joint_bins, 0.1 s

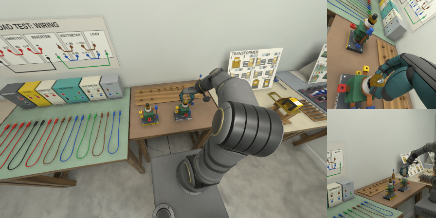R joints 0 -1 -26 115 40 64 -97, 406 -54 145, 0 -1 -100, 60 80 -1, 23, tips 13 21 104, 21 57 105, 5 58 105. Torso joints 476. Base. Head -10 52. Camera 13 146 613, 61 -11 -79, -17 -99 0

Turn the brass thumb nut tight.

137 115 147 141 106 101 186 27 128 128 128 128 128 128 128 128 128 128 128 128 128 128 128
